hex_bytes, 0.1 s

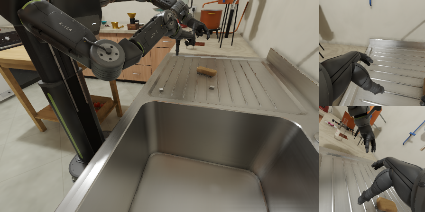R 123 205 772, 21 94 28, 80 -33 50, 81, tips 13 -11 103, 20 89 104, 5 90 105, -8 34 56, -18 33 50. L 229 181 895, 17 77 -62, -96 0 -26, 71, tips 13 2 104, 20 -81 105, 6 -80 106, -8 -34 55, -18 -33 50. Camera 1203, -1 58 81, 100 2 0

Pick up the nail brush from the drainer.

76C7FA84F88D6757660008008008008008008008008008008008008008008008008008008008008008001F0800800800800800800800800800800800800800800800
